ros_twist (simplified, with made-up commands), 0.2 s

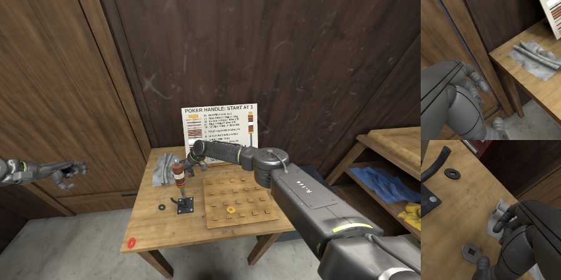R 582 21 39, 0 2 -100, 3 100 2, 24, tips 14 14 91, 13 64 91, 5 37 62, -8 33 55, -18 33 50. L 524 370 201, -9 -33 -94, -97 25 0, 25, tips 13 -13 91, 14 -65 92, 5 -36 62, -8 -33 56, -18 -33 50. Base. Camera 138 -16 622, 76 -16 -62, -21 -98 0

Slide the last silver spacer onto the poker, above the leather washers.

right_twist: {linear: {x: 0.000, y: 0.001, z: -0.026}, angular: {x: 0.00, y: 0.00, z: 0.00}}
right_gripper: {position: 0.024}
right_thumb: {thumb_x: 0.000, thumb_y: 0.000, thumb_z: 0.000}
right_index: {index_x: 0.000, index_y: 0.000, index_z: 0.000}
right_middle: {middle_x: 0.000, middle_y: 0.000, middle_z: 0.000}
right_ring: {ring_x: 0.000, ring_y: 0.000, ring_z: 0.000}
right_little: {little_x: 0.000, little_y: 0.000, little_z: 0.000}
left_twist: {linear: {x: 0.000, y: 0.000, z: 0.000}, angular: {x: 0.00, y: 0.00, z: 0.00}}
left_gripper: {position: 0.026}
left_thumb: {thumb_x: 0.000, thumb_y: 0.000, thumb_z: 0.000}
left_index: {index_x: 0.000, index_y: 0.000, index_z: 0.000}
left_middle: {middle_x: 0.000, middle_y: 0.000, middle_z: 0.000}
left_ring: {ring_x: 0.000, ring_y: 0.000, ring_z: 0.000}
left_little: {little_x: 0.000, little_y: 0.000, little_z: 0.000}
cmd_vel: {linear: {x: 0.000, y: 0.000}, angular: {z: 0.00}}
